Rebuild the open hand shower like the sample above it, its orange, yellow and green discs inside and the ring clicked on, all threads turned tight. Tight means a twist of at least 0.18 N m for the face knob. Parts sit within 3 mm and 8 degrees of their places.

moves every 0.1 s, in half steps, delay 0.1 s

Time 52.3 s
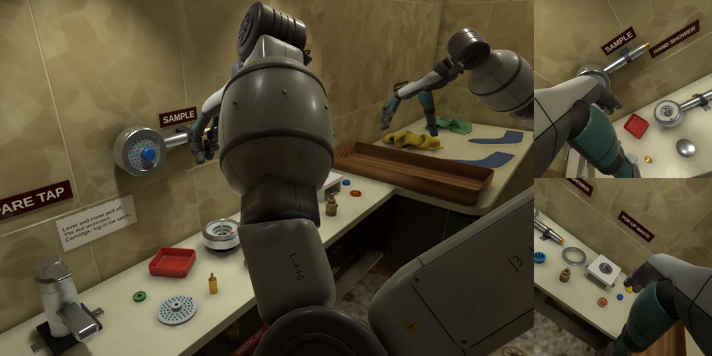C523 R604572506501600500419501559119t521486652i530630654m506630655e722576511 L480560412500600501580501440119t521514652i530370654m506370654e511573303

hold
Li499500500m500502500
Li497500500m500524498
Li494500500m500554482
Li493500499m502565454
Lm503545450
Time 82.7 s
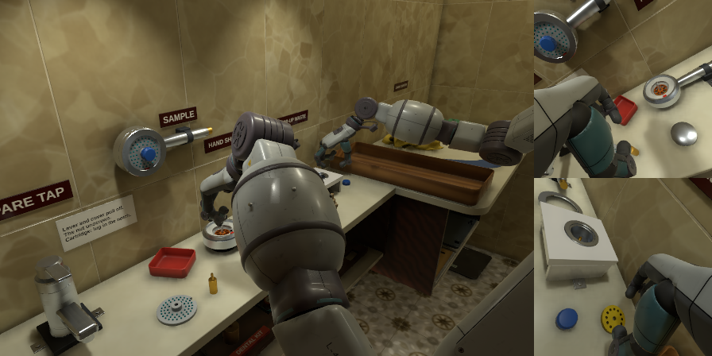C523 R561627569499600510400500495033t524522637i524595639m509555593e683588513 L476599411500600500581500441019t524470633i525414636m508446593e526589294

hold
hold
R498516502
R498532504
R498544504
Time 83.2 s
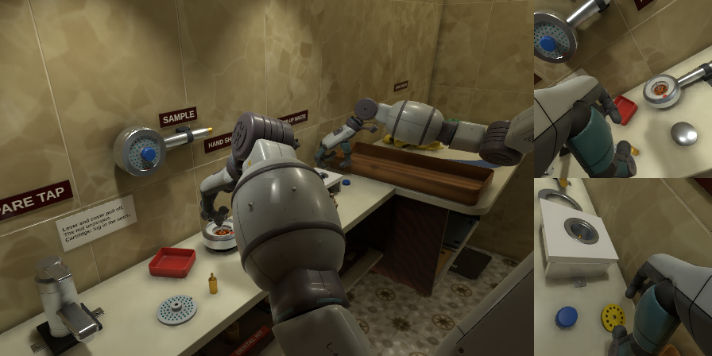C523 R561628569499599510400500495033t524522637i524595639m509555593e683588513 L476599411500600500581500441019t524470633i525414636m508446593e526589294

R497542506
R498536502502500500500
R500526502
hold
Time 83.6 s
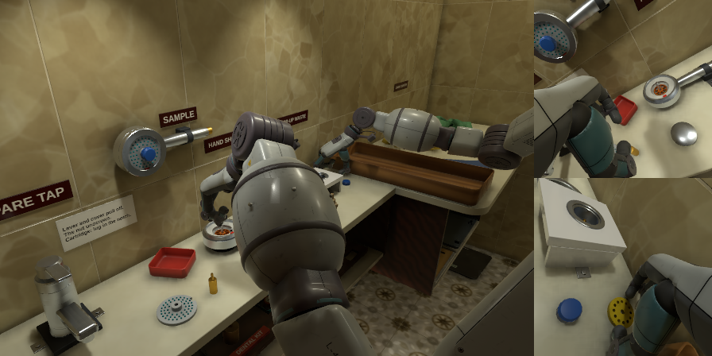C523 R560637570500599510400500495033t524522637i524595639m509555593e681590511 L476599411500600500581500441019t524470633i525414636m508446593e526589294

R502510500
Rt501503496i501496497
Rt500505496i501495497
Rt500504497i501495498
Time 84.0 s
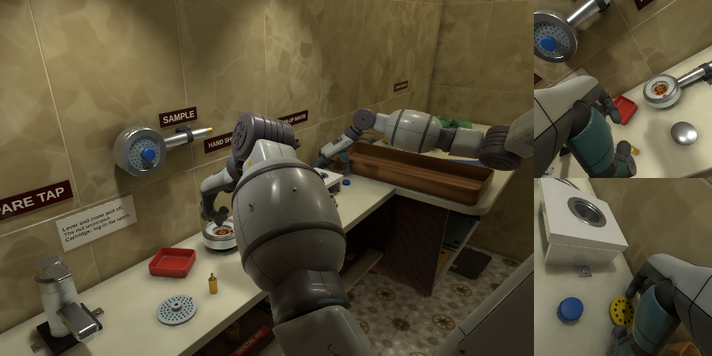C523 R560637570499599511400499495031t524523636i524595637m509555593e681591511 L476599411500600500581500441019t524470633i525414636m508446593e526589294

Rt500501500i501495500
Rt500499502i500499500
Rt500501501i500498499m500500497
Rm500499496
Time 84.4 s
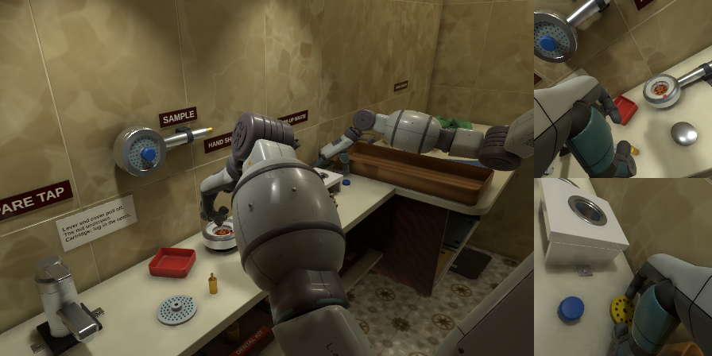C523 R560638570499599511400499495028t524525635i525591635m509555593e681591511 L476599411500600500581500441019t524470633i525414636m508446593e526589294

Rt501503498i501497499m500500496
Rm500500496
Rt501504498i501496500m500500496
Ri500496500
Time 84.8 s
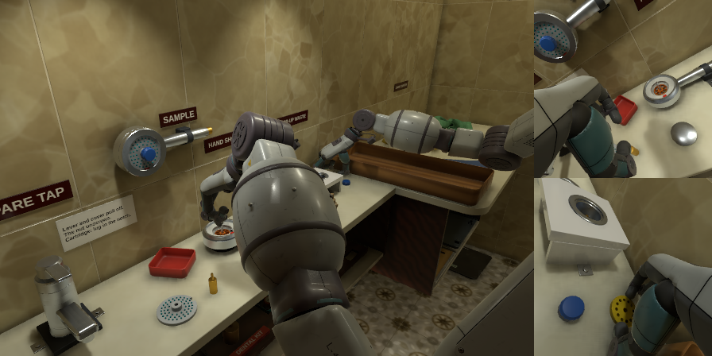C523 R560638570499599511400500495027t524525634i525591635m509555588e681591511 L476599411500600500581500441019t524470633i525414636m508446593e526589294

Rm500500498
R500500500
R500498500
R500496500
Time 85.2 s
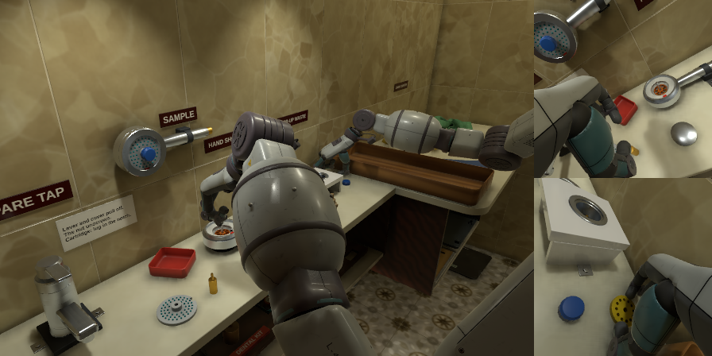C523 R560638570499599511400500495026t524526633i525591635m509555584e681591511 L476599411500600500581500441019t524470633i525414636m508446593e526589294

R500494500
R500492500
R500492500
R500490500t500504499i501495499m500500499
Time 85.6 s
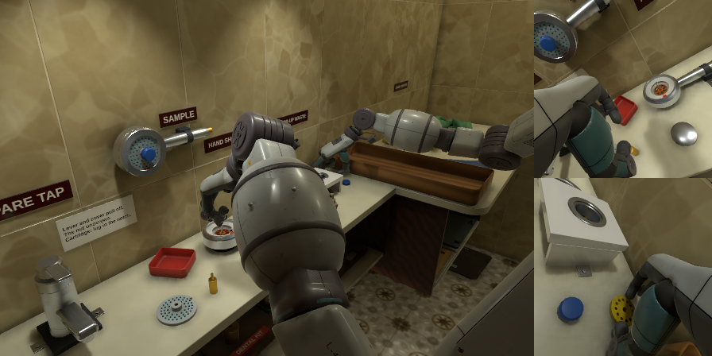C523 R560637570499599511400500495026t525526633i525590635m509555584e682591511 L476599411500600500581500441019t524470633i525414636m508446593e526589294

R500482498
R499470494t500506499i501494498m500501497
R494454483
R485438470m500501497
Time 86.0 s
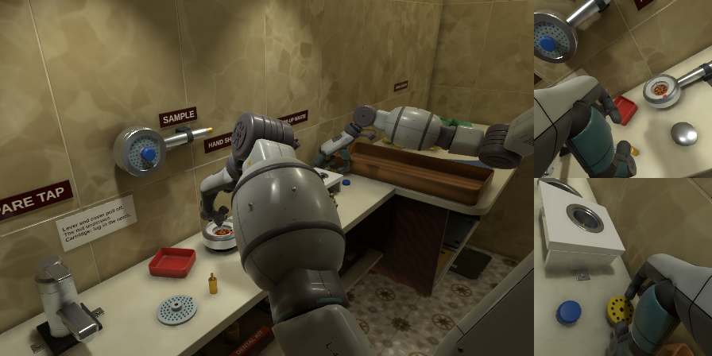C523 R560633570499599511400500495025t524526633i525589635m509555583e682590512 L476599411500600500581500441019t524470633i525414636m508446593e526589294

R477428455
R466422442500502500500
R456426430
R445438421
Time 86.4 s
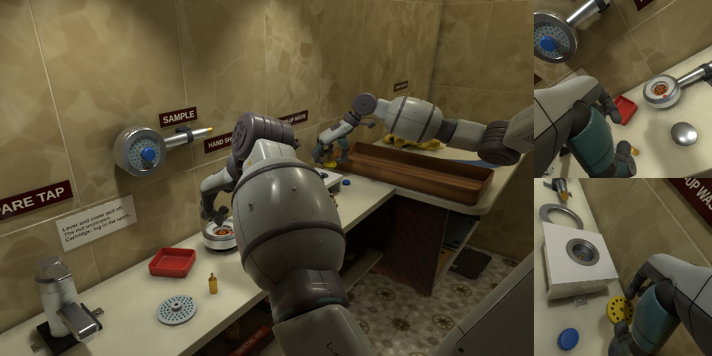C523 R556619561499599511400500496026t524526634i525589635m509556580e681587513 L476599411500600500581500441019t524470633i525414636m508446593e526589294

R435454414498502500500
R427464413
R425474413
R425478413500502500500
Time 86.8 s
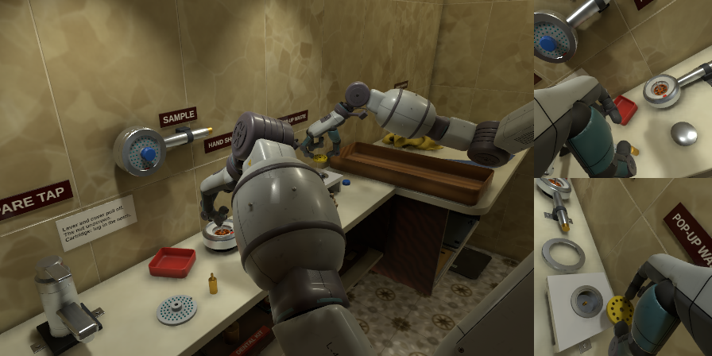C523 R543609545500599511400500497026t524526634i525589635m509556580e671588513 L476599411500600499581500441019t524470633i525414636m508446593e526589294

R425484413
R423484413
R421490412500502500500
R422492410
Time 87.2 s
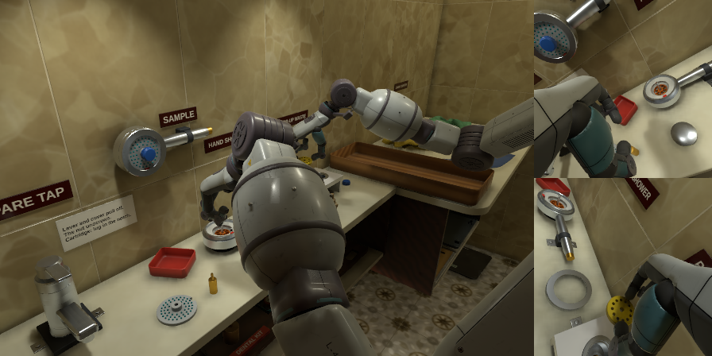C523 R527605527500599511400500498026t524526634i525589635m509556580e657590509 L476599411500600499581500441019t524470633i525414636m508446593e526589294

R424496411500502502500
R426498411500502502500
R426502409
R426504409500502500500
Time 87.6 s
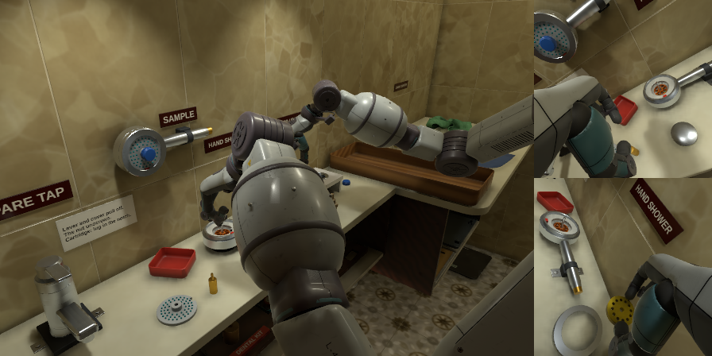C523 R511604509500599511400500500026t524526634i525589635m509556580e641593503 L476599411500600499581500441019t524470633i525414636m508446593e526589294

R426510409
R428512409500502502500
R430514409500502502500
R430518409
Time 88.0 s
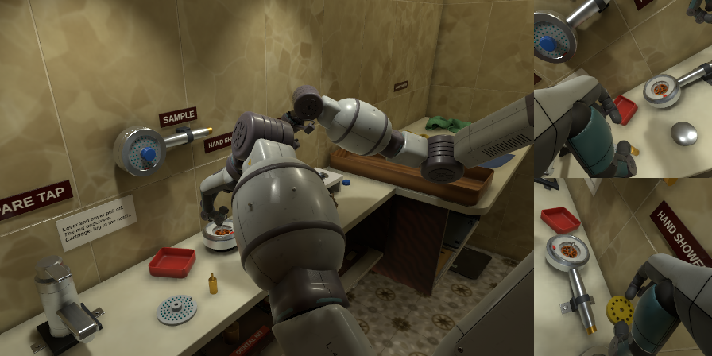C523 R496606491501599510400500501026t524526634i525589635m509556580e626594494 L476599411500600499581500441019t524470633i525414636m508446593e526589294

R430518407
R430522407502502500500
R434522412
R439522418500502502500
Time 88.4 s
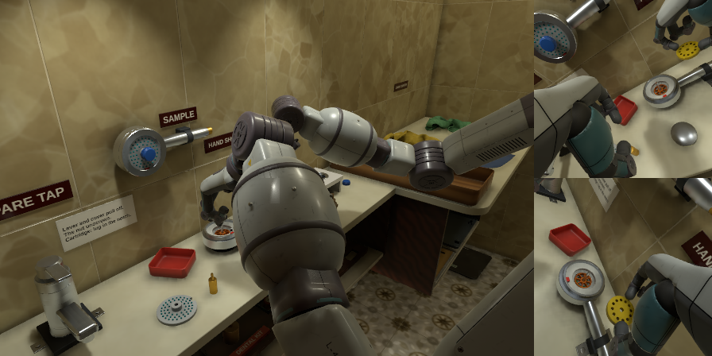C523 R481610473501599511400501502026t524526634i525589635m509556580e612594482 L476599411500600499581500441019t524470633i525414636m508446593e526589294

R447520432
R456518443e464494464
R469518458e475496475
R481522474e488502483
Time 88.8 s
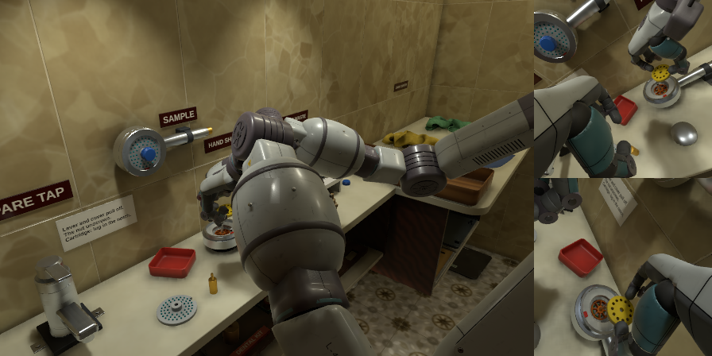C523 R470614458501599510400501503026t524526634i525589635m509556580e602593472 L476599411500600499581500441019t524470633i525414636m508446593e526589294

R493522489
R498510496
hold
hold
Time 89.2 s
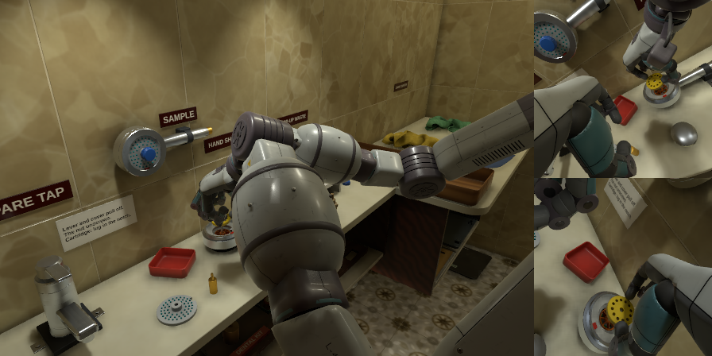C523 R467617454501599511400500503026t524526634i525589635m509556580e600593470 L476599411500600500581500441019t524470633i525414636m508446593e526590294

hold
R500500504492500501500
R499500508483500504500
R501500510477500505500
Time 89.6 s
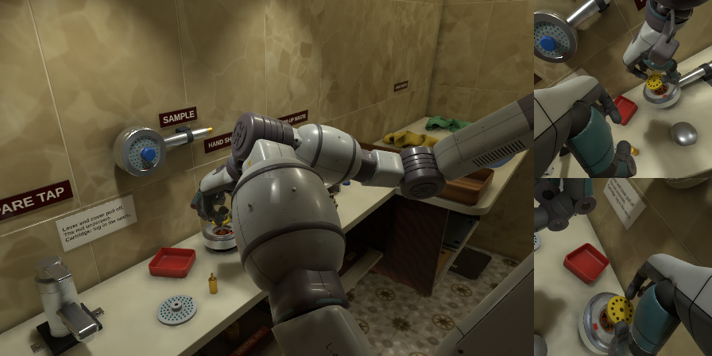C523 R467617454500600507400499503026t524526634i525589635m509556580e601594470 L476599411500600500581500441019t524470633i525414636m508446593e526590294

R501500508479500504500
R501504506486500502500
R500508502
R500510500
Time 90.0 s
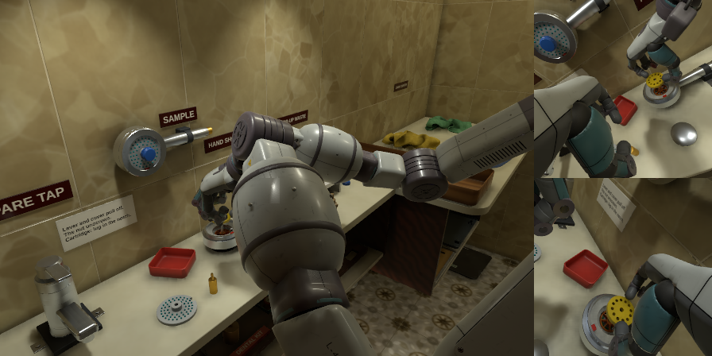C523 R467618455497600495400497503026t524526634i525589635m509556580e603595470 L476599411500600500581500441019t524470633i525414636m508446593e526590294

R500508500
R500510500
R500510500
R500512500
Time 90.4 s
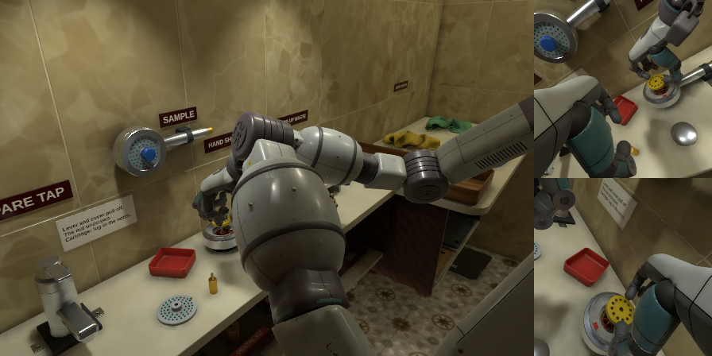C523 R467620455497600495400497503026t524526634i525589635m509556580e604596470 L476599411500600500581500441019t524470633i525414636m508446593e526590294

R500512500
R500516500
R500512500t502506498m500500499
R500510500
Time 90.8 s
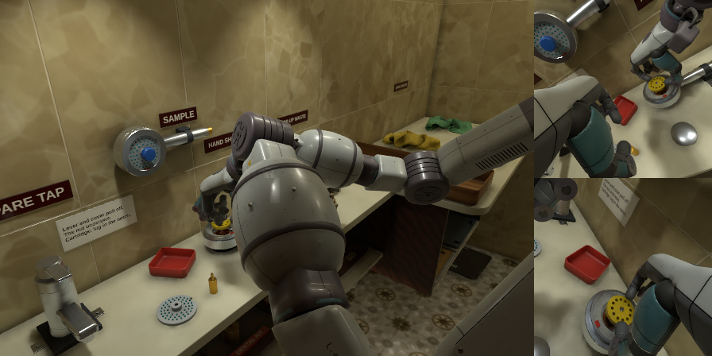C523 R467622455497600495400497503026t524526634i525589635m509556580e604597469 L476599411500600500581500441019t524470633i525414636m508446593e526590294

R498506500
hold
hold
Rt500505499i500495499 L489510493500508500500
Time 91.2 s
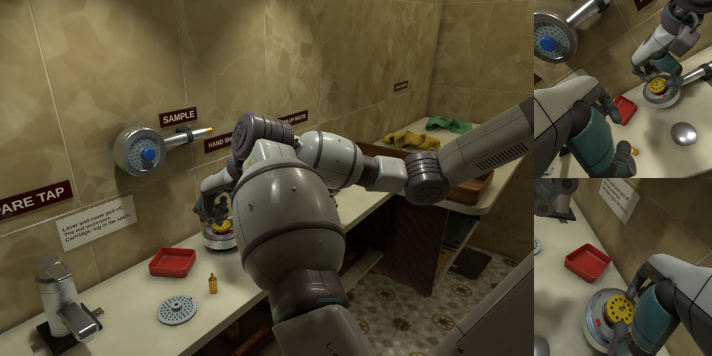C523 R467623456497600495400497503026t525526634i525589635m509556579e604597469 L476599411500600500581500441019t524470633i525414636m508446593e526590294

Rt500501500i500498500 L476520483500520500500
Rt500499500i500501500 L465528476500530500500
L463530474500536500500
Rt500499500i500502500 L465530476502540498500
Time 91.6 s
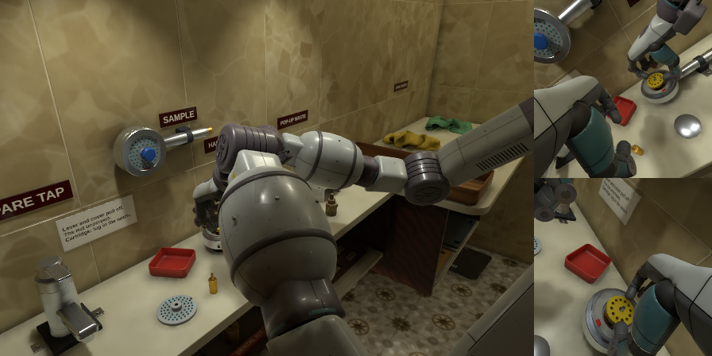C523 R467623455497600495400497503026t525526634i525589635m509556579e604597469 L471603408499600499571500429019t524470633i525414636m508446593e526587289

R500498500t500498500i500502500 L467528476502540498500
R502484500500502500500t499496502i499503501 L468526478502540498500
R508468497500506500500t499497503i499504503m500499506 L470526478500540500500
R528456485502510498500m500498509 L470524480500540500500
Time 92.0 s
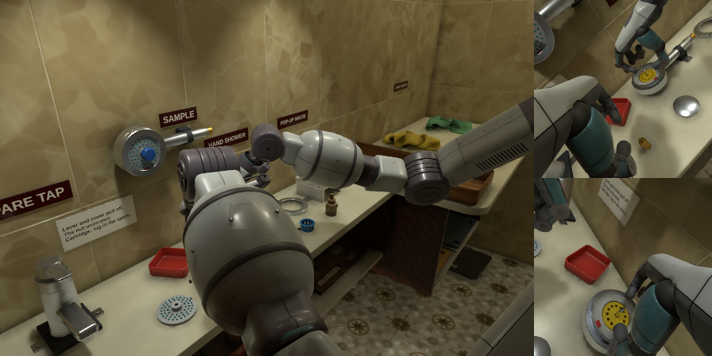C523 R467621455497600495400497504031t524522635i524592636m509556579e604597469 L464609404500600500548500412019t524470633i525414636m508446593e526583283

R551456474502516498500m500498509e523514509 L470524480500538500500
R578470467502524498500m500500507e543518529 L470524480502538498500
R599488465500530496500m500501505e557528529 L472524479502540498500
R610504468500532496500 L470524478500540500500
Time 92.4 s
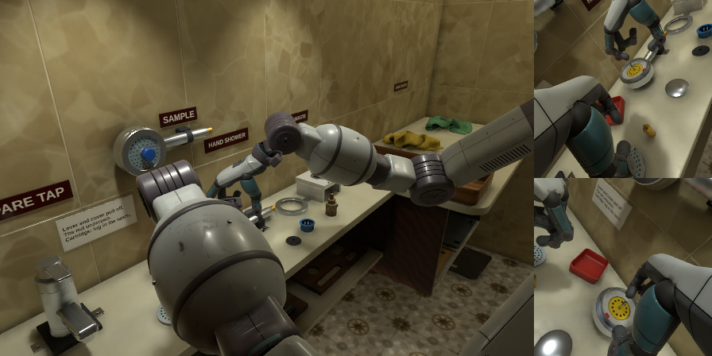C523 R479614450497600497402497518032t524522637i524595638m509554590e609600472 L458614400500600500522500402019t524470633i525414636m508446593e524580283

R614512473502534496500e567546498 L468526478500540500500
R613518479503536494500e564530517 L464528478500540500500
R612520485503536494500e562522521 L464530478500538500500
R606524490501532494500e559526509 L474534483498532500500
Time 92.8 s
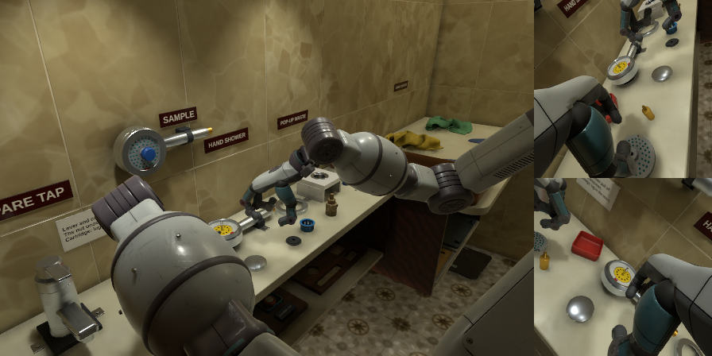C523 R502616445498600499409498541032t524522637i524595638m509555592e623608474 L451620395500600501494501400019t524470633i525414636m508446593e522580287

R598524491501526494500e557532496 L485532490498524500500
R581520493500520496500e549526494 L493520495
R569516496502516496500 L498508498500504500500
R551512498502512496500
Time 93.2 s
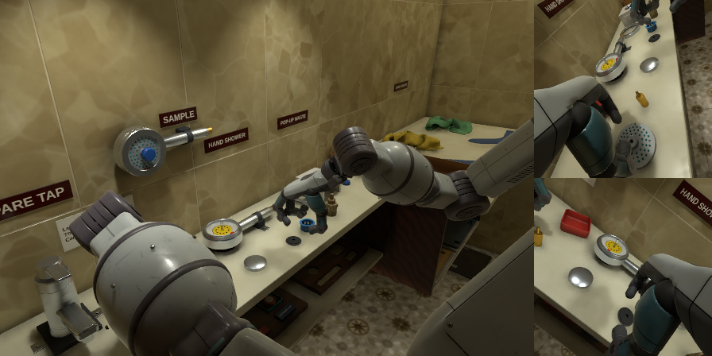C523 R520620443499600500417499556032t524522637i524595638m509555592e635614475 L448625393500600500480500402019t524470633i525414636m508446593e519580292

R536510498
R520506498
R508504501500502498500
hold
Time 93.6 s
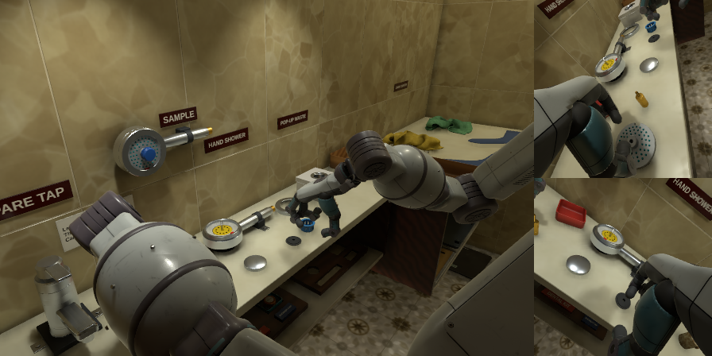C523 R527621442500600500419500559032t524522637i524595638m509555592e641616474 L448625393500600500479500402019t524470633i525414636m508446593e519580292

hold
L500498498500484500500
L500496498500470500500
L500494496500462500500
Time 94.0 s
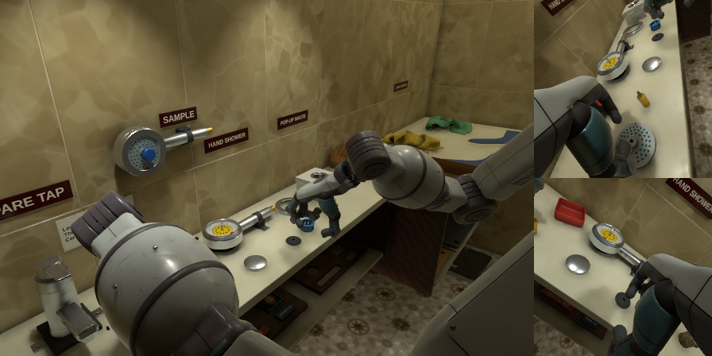C523 R527622443500600500420500560032t524522637i524595638m509555592e641616474 L448625393500600500486500401019t524470633i525414636m508446593e520580291

L500494496500460500500
L500496498500460500500
L502498498500462502500
L500496498500462502500
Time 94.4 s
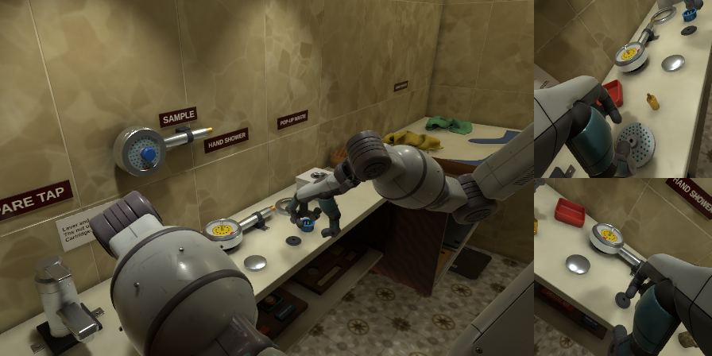C523 R527621443500600500420500560032t524522637i524595638m509555592e641616474 L448624393501600500514500401019t524470633i525414636m508446593e523581285

L500496498500462502500
L500496498500460500500
L500498498500460500500
L500498498500462502500
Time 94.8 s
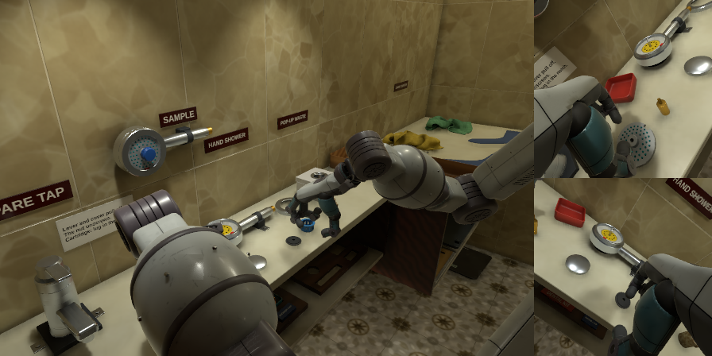C523 R527622443501600500420500560032t524522637i524595638m509555592e641616474 L449623392501600500541499409019t524470633i525414636m508446593e526581280

L500498498500462502500
L500498498500462500500
L500500498500462500500
L500502500500462502500
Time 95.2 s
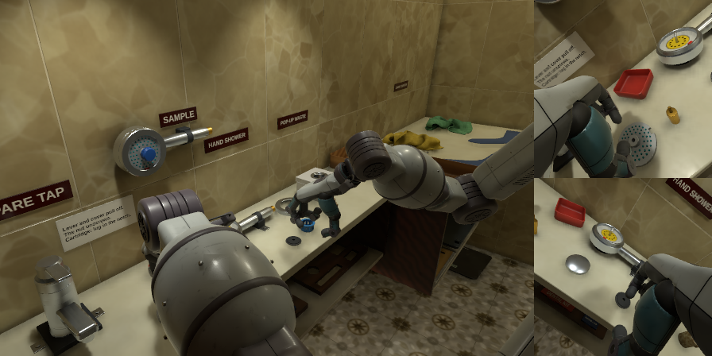C523 R527621443501600500420500560032t524522637i524595638m509555592e641616474 L448623392501600500564500423019t524470633i525414636m508446593e529583279

L500502500500460502500
L500504500498460500500
L500506500498462500500
L500504502500462502500
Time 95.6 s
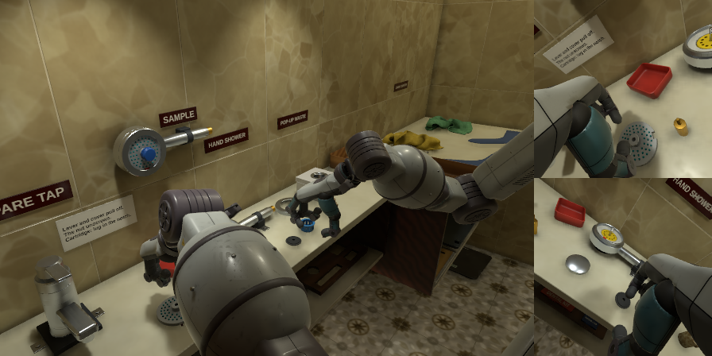C523 R527621443501600500420500560032t524522637i524595638m509555592e641616474 L448623392501600500583499444019t524470633i525414636m508446593e531587280

L500504500500462502500
L502504500498462502500
L500504500498462500500
L500506502498460500500
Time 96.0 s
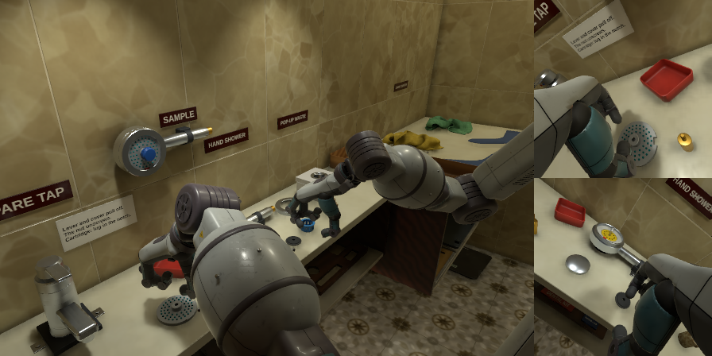C523 R527621443501600500420500560032t524522637i524595638m509555592e641616474 L449624391500600500595500468019t524470633i525414636m508446593e533592285

L500506502498464500500
L502504502498478500500
hold
hold
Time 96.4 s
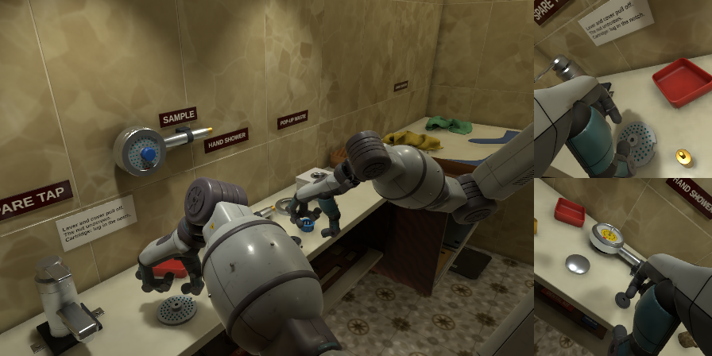C523 R527622443501600500420500560032t524522637i524595638m509555592e641616474 L449625392501600500599499488019t524470633i525414636m508446593e534597292

L500502500500500502500
hold
L500500500500500500500
L500502500
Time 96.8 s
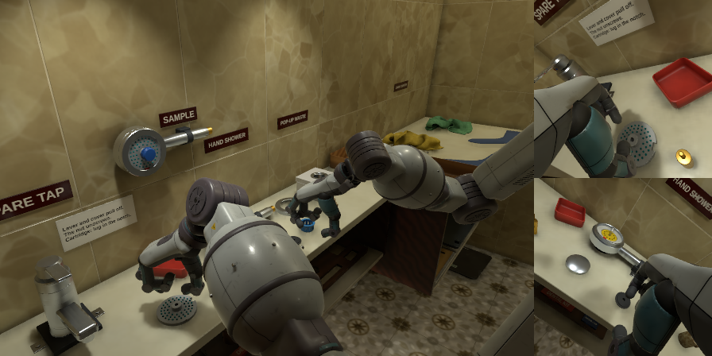C523 R527622443501600500420500560032t524522637i524595638m509555592e641616474 L449625392500600500599500488019t524470633i525414636m508446593e534597292

L502516500
L504534502e506506497
L502546502
L500546500
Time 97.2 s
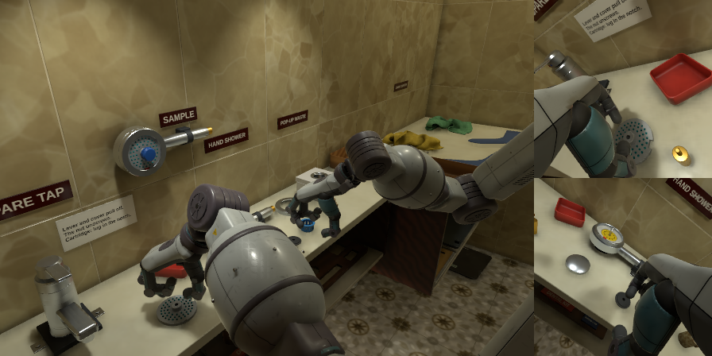C523 R527622443501600500420500560032t524522637i524595638m509555592e641616474 L449629392500600500599500488019t524470633i525414636m508446593e535598292

L502538500
L502524500
L500514500
L500506500
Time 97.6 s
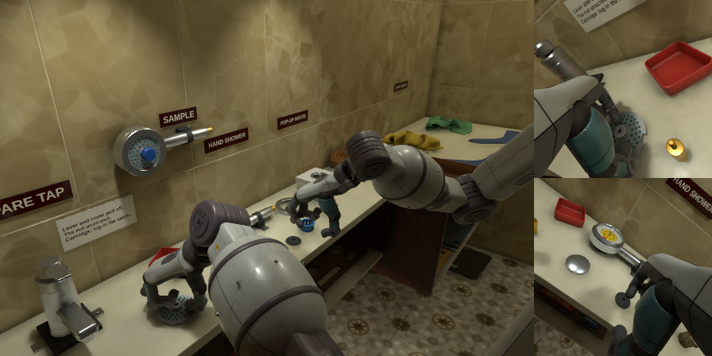C523 R527621443500600500420500560032t524522637i524595638m509555592e641616474 L449636392500600500599500488019t524470633i525414635m508446593e537600292

hold
hold
Lt500496500i500503500
Lt500495500i501505500
hold
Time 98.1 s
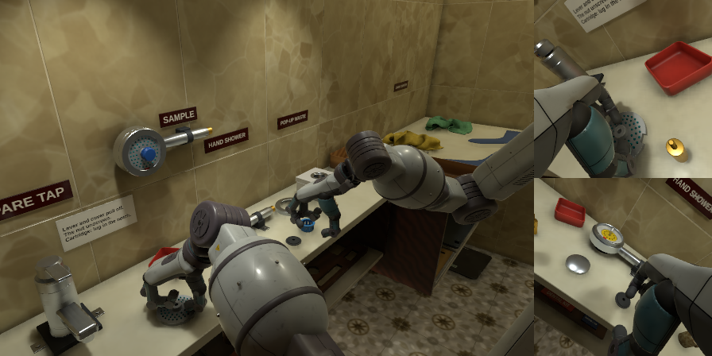C523 R527622443501600500420500560032t524522637i524595638m509555592e641616474 L449636392500600500599500488016t524468633i526416635m508446593e537600291

Li500504501
Lt500499500i500504501
Lt500498500i500504501
Lt500497500i501505501
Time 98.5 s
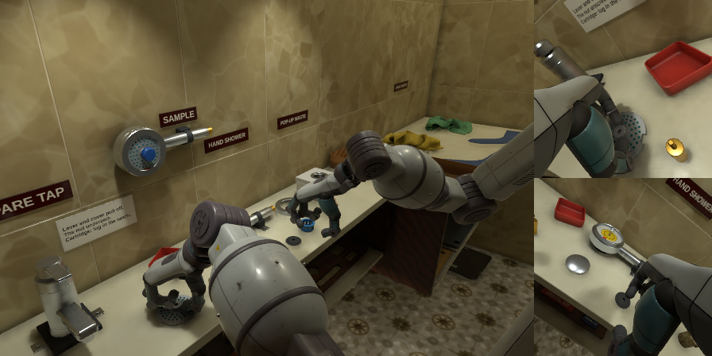C523 R527621443500600500420500560032t524522637i524595638m509555592e641616474 L449636392500600500599500488010t524464633i526422635m508446593e537600292

Lt500497500i500499500
Lt500501499i499500500
Lt500499498i500502499m500500499
Lt500496498i501506498m500500496
Lt501494498i501506498
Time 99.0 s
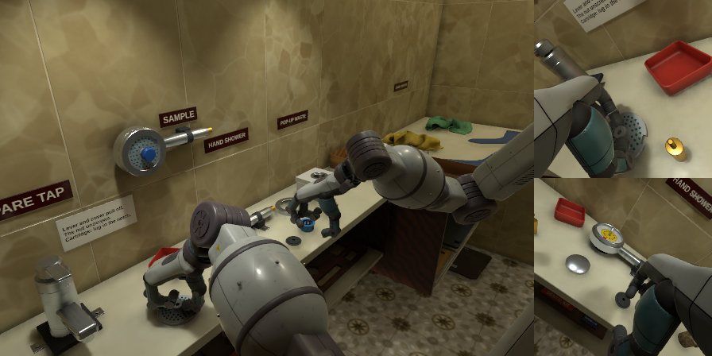C523 R527622443501600500420500560032t524522637i524595638m509555592e641616474 L449636392500600500599500488008t524463633i526424635m508446593e537600292

Lm500500496
Li501505499m500500496
Lt500497500i500503500m500500496
Li500502500m500500496
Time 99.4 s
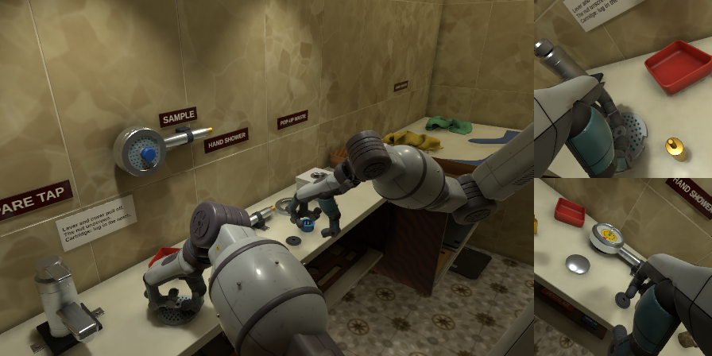C523 R527621443500600500420500560032t524522637i524595638m509555592e641616474 L449636392500600500599500488006t524462632i527426634m508446587e537600292

Lt500497499i500503499m500500496
L500502500t501495498i501504498m500500496
L500500500i501505498m500500497
L500496500t501494498m500499497
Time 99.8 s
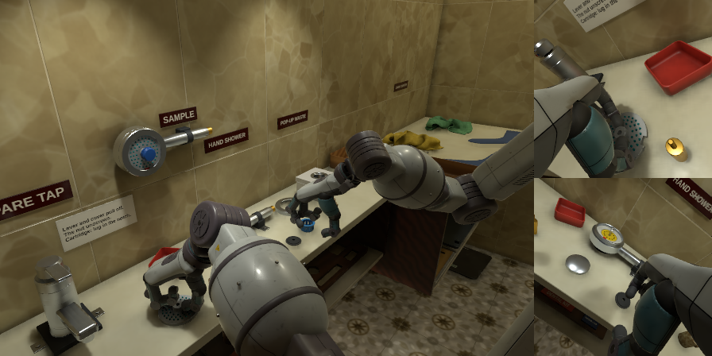C523 R527621443500600500420500560032t524522637i524595638m509555592e641616474 L449636392500600500599500488006t524462633i527426635m508446582e537600292

Lt500496499i500503499
L500494500t500498499i500502499
L500492500m500500501
L500490500m500500502
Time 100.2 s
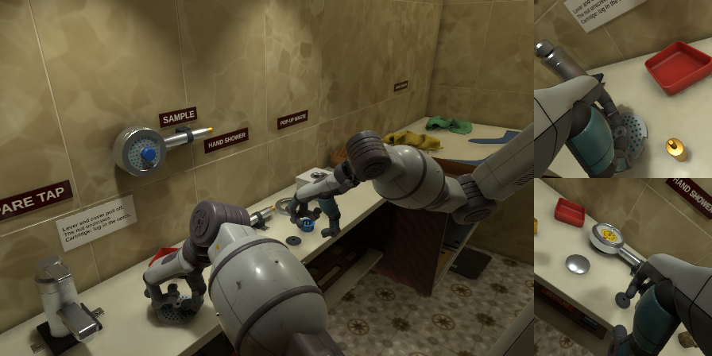C523 R527622443501600500420500560032t524522637i524595638m509555592e641616474 L449636392500600500599500488007t524462633i527425635m508445579e537600292

L500490500
L500482500498502500500
L500470502498508500500
L501458512500518500500
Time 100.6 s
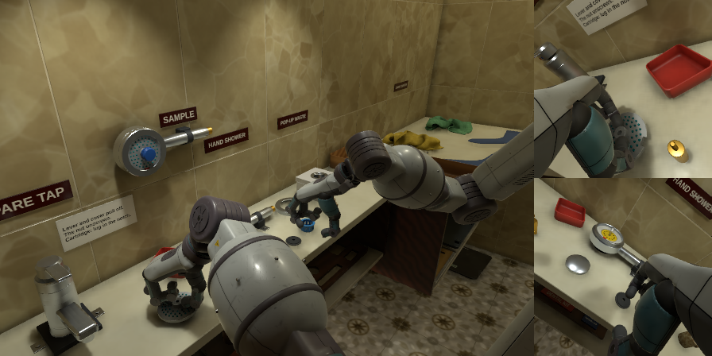C523 R527622443501600500420500560032t524522637i524595638m509555592e641616474 L449633392500600500599500487007t524462633i527425635m508445581e536599292

L501450528500526498500
L501448542500532498500
L502452551500536498500t501497499m500500501
L504460551502538500500t501496499i501503499m501500500e473474511
